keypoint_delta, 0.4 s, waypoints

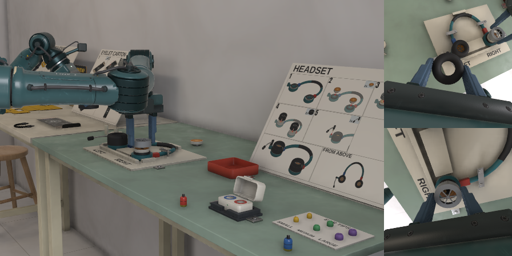R -133 290 1400, 1 100 0, 85 -1 53, 51. L -305 206 1559, 61 79 1, 2 0 -100, 58. Camera 349, 0 18 98, 100 -1 0

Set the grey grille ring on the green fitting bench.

R528490479499501514503500484 L500500500500500509500500491
